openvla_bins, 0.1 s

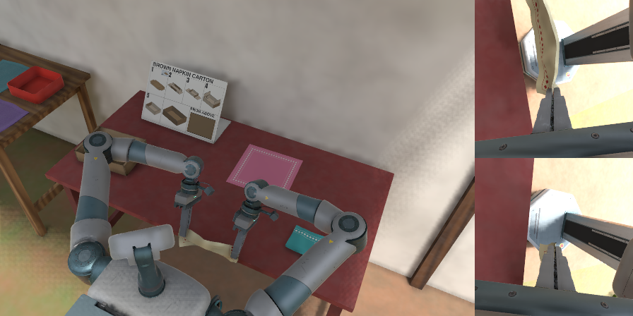R -8 345 1478, -29 91 30, -36 19 -91, 2. L -200 279 1540, -16 95 26, -35 19 -92, 2. Base. Camera 2158, 2 -71 -70

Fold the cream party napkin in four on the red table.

127 135 134 123 126 130 9 128 135 133 123 126 131 0 128 128 128
